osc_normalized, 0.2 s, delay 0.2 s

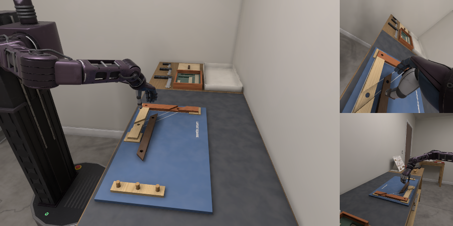R 524 -70 977, 3 -1 -100, 32 95 0, 50, tips 12 8 104, 17 70 105, 4 71 105, -11 70 102, -23 72 92. Base. Camera 723 -835 1406, -10 85 -52, 99 12 1

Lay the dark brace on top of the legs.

[0.028, -0.059, -0.017, 0.001, 0.002, -0.236, 0.01, 0.000, 0.032, 0.000, 0.000, -0.036, 0.000, 0.000, -0.034, 0.000, 0.000, -0.034, 0.000, 0.000, -0.032, 0.000, 0.000, 0.000, 0.000]
